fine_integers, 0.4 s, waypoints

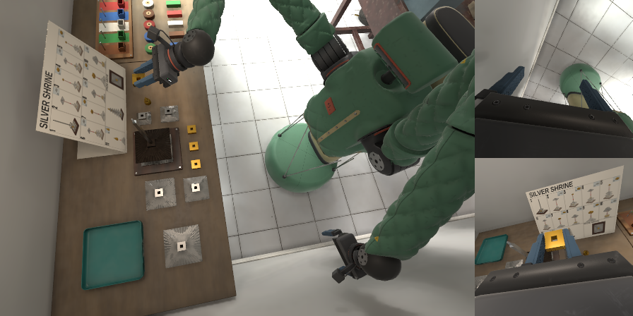R 839 -256 317, 86 -20 -46, -22 -98 0, 35. L 440 455 131, 0 0 -100, 0 -100 0, 110. Base. Camera 772 230 880, -19 -25 -95, -92 38 9
83942,-25551,31680,25772,-2860,15593,3464,43965,45455,13076,-31400,15,26,11000,0,0,0

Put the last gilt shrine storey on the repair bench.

81176,-33966,19957,25773,-2857,15558,147,43945,45444,13098,-31401,15,29,11000,-8,-2,-1
